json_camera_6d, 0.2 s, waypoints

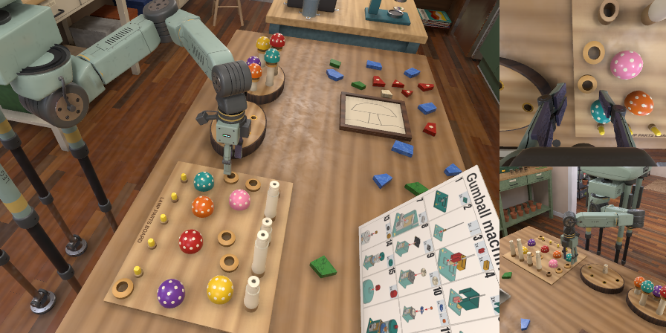R -51 -17 881, -5 70 72, -21 69 -69, 56. Base. Camera 689, 5 -70 -71
{"arm": {"position": [-0.051, -0.017, 0.881], "rotation": [0.977, 0.182, -0.111, -0.208, 0.694, -0.689], "gripper": 0.056}, "base": [0.000, 0.000, 0.000]}

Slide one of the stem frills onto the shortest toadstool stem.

{"arm": {"position": [-0.051, 0.001, 0.883], "rotation": [0.976, 0.187, -0.116, -0.214, 0.686, -0.695], "gripper": 0.056}, "base": [0.000, 0.000, 0.000]}
